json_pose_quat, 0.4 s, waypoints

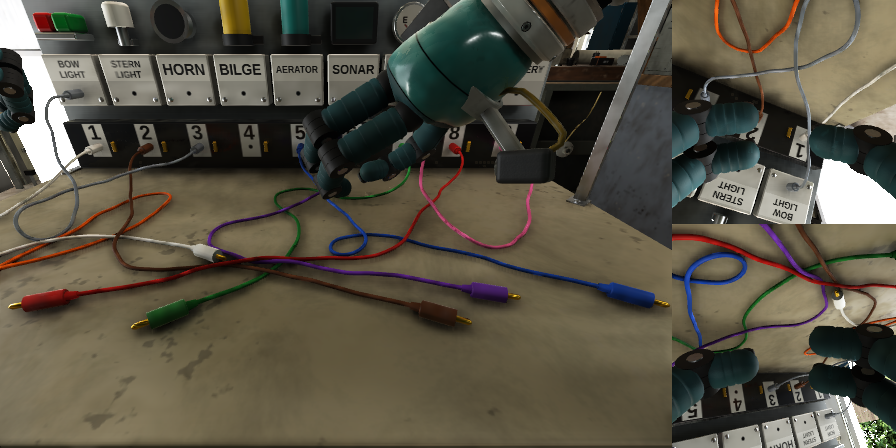R 443 -9 97, 36 57 -74, -69 69 20, 26, tips 0 -22 129, 12 21 131, -12 21 131. L 503 336 130, 67 0 -74, -26 93 -24, 26, tips 0 22 130, 12 -21 130, -12 -21 130. Base. Head 0 29. Camera 191 0 191, 88 0 -48, 0 -100 0
{"right": {"position": [0.443, -0.009, 0.097], "rotation": [0.287, -0.324, 0.874, 0.221], "gripper": 0.026, "thumb": [0.000, -0.022, 0.129], "index": [0.012, 0.021, 0.131], "middle": [-0.012, 0.021, 0.131]}, "left": {"position": [0.503, 0.336, 0.130], "rotation": [0.354, -0.169, 0.917, -0.065], "gripper": 0.026, "thumb": [0.000, 0.022, 0.130], "index": [0.012, -0.021, 0.130], "middle": [-0.012, -0.021, 0.130]}, "base": [0.000, 0.000, 0.000], "head": [-0.001, 0.499]}

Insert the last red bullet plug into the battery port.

{"right": {"position": [0.420, 0.115, 0.084], "rotation": [0.237, -0.515, 0.777, 0.274], "middle": [-0.012, 0.020, 0.130]}, "left": {"index": [0.012, -0.022, 0.130]}}
